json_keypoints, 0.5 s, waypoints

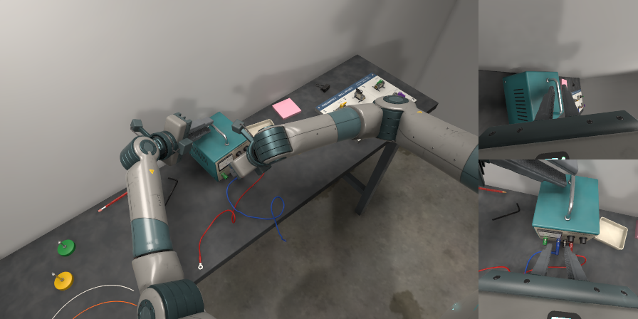R 694 -95 62, 50 -2 -87, -5 -100 0, 33. L 824 -90 151, 22 -86 -45, -2 -47 88, 20. Camera 258 255 847, 47 -38 -80, -68 -73 -5
{"right": {"points": [634.9, -92.1, 165.9, 695.7, -68.4, 61.8, 693.1, -121.3, 61.7]}, "left": {"points": [797.6, 13.7, 205.6, 823.5, -99.2, 168.5, 824.2, -80.7, 133.6]}}

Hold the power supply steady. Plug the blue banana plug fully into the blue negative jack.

{"right": {"points": [586.5, -111.0, 229.2, 648.8, -66.1, 125.2, 643.3, -162.1, 125.0]}, "left": {"points": [783.3, 69.7, 252.8, 808.7, -54.4, 236.8, 810.3, -13.3, 159.7]}}
